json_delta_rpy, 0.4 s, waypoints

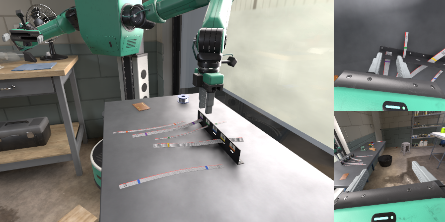R 512 -65 1110, 60 79 -10, 80 -60 9, 110. L 393 719 915, 0 -1 -100, 70 72 0, 37. Camera 983 912 1173, -79 -46 -41, -50 87 -1

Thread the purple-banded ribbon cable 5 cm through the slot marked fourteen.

{"right": {"position": {"x": -0.3, "y": -0.7, "z": -0.1}, "rotation": {"roll": 0.1, "pitch": -0.1, "yaw": -0.1}}, "left": {"position": {"x": -3.2, "y": 2.1, "z": -32.0}, "rotation": {"roll": 0.0, "pitch": -0.1, "yaw": -0.7}}}
